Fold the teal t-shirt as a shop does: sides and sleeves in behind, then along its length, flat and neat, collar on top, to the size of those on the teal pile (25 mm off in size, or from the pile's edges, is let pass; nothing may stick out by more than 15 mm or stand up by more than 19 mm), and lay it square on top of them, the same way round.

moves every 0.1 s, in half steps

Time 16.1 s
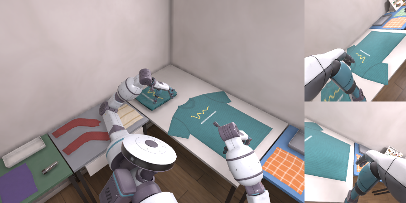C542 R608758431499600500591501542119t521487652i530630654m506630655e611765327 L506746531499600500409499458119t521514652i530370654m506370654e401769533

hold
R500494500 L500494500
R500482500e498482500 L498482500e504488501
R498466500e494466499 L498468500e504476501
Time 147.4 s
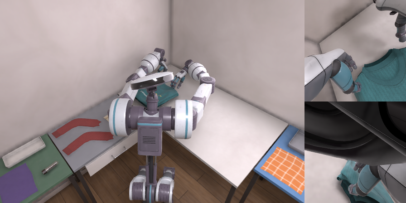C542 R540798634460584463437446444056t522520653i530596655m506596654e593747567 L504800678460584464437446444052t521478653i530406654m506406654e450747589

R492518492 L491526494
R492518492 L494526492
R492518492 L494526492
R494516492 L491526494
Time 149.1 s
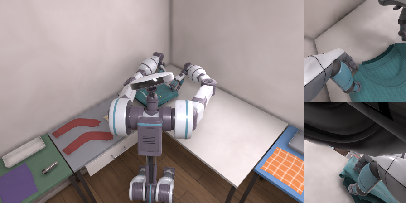C542 R538804631460584464437446444051t521522653i530593655m506593654e595750565 L501809675460584464438446444045t521475654i530409655m506409654e445754588

Rt500498500i500495500m500495500 Lt500495500i500506500m500505500
Ri500495500m500495500 Lt500495500i501500500m499505500
Ri500495500m500495500 Lt500495500i500499500m499505500
Ri500495500m500495500 Lt500495500i500499500m500505500
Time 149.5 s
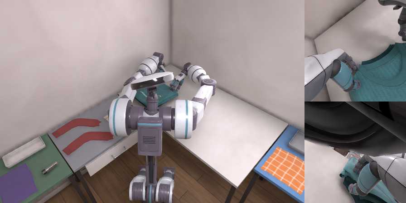C542 R538804631460584464437446444044t522522653i529587655m506587654e595750565 L501809675460584464438446444035t521469654i530412655m505415654e445754588

Ri500495500m500495500 Lt500495500m500505500
R498506500i500495500m500495500 Lt500495500m500505500
Ri500495500m500495500 Lt500494500m500505500
Ri500495500m500495500 Lt500494499m500505500
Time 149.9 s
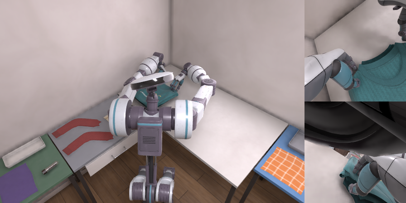C542 R537804631460584464437446444038t522522653i529580655m506581654e594750566 L501809675460584464438446444028t521465654i530411655m506422655e445754588

Ri500495500m500495500 Lt500493499m500505500
Ri500495500m500495500 L500504500t500493499m500505500
Ri500495500m500495500 Lt500498500m500505500
Ri500494500m500495500 Lt500497499i500503500m500501500
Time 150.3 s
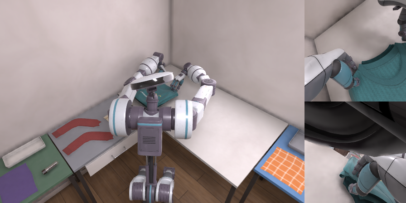C542 R537804631460584464437446444032t522522653i529574655m506574654e594750566 L501809675460584464438446444024t521463654i530411655m505427655e445754588

Ri500494500m500495500 Lt500492498i500506499m500503499
Ri500494500m500495500 Lt501490498i500506499
Ri500493499m500495500
Ri500492499m500495500
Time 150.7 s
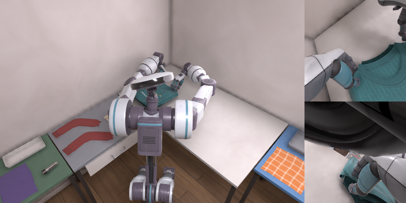C542 R537804631460584464437446444026t522522653i529568655m506568655e594750566 L501809675459584464438445444022t521462654i530413655m505427655e445754588

Ri500493499m500495500
Ri500494499m500494500
Rt500507500i500496499m500499499
Rt500512499i500494498m500498498 Li500505499
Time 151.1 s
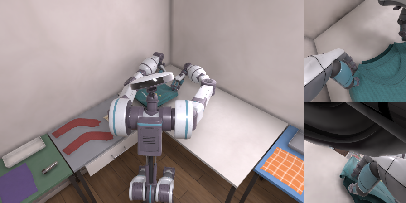C542 R537804631460584464437446444022t522522653i530564655m506564655e594750566 L501809675459584464438445444022t521462654i530413655m505427655e445754588

Rt500513499i500493497m500497498
Rt500512499i500494498 Lt500491498
Rt500511499i500496499m500497500 Lm501503499
Rt499512499m501497500
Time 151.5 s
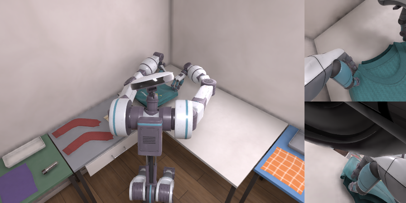C542 R538804631460584464437446444014t522526654i530558654m505562654e594750566 L501809675459584463438445444022t522462654i530413655m505427655e445754588

Rm501496499
Rt499512498
Rt499511498m500497499
hold
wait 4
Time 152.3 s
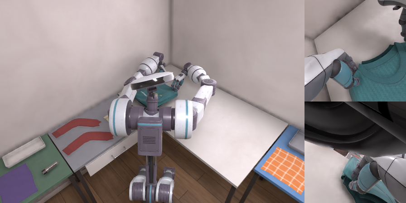C542 R538804631460584464437446444010t523529654i530559654m506561655e594750565 L501809675459584464438445444019t521461654i530415654m506428655e445754588

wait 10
Lm500502499
hold
hold
hold
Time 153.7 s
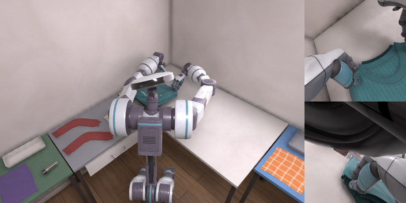C542 R538805631460584464437446444006t524532653i530558653m506560654e594750565 L501809675459584463438445444017t521459653i530416654m506429654e445754588

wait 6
Li500502500
hold
Li500502500
Lt501494499m500502500
hold
Rt498506499 Li500503499
Lt500494498m500502499
hold
Rt498506499
hold
hold
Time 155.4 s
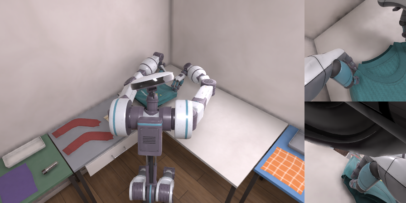C542 R538805631460584463437446444003t524535653i530558653m506560654e594750565 L501809675459584463438445444012t521456653i529417654m506431654e445754588

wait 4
R498498500 L498502500
R498496500 L498500500
R498494500 L498496500
R498492500 L499494498
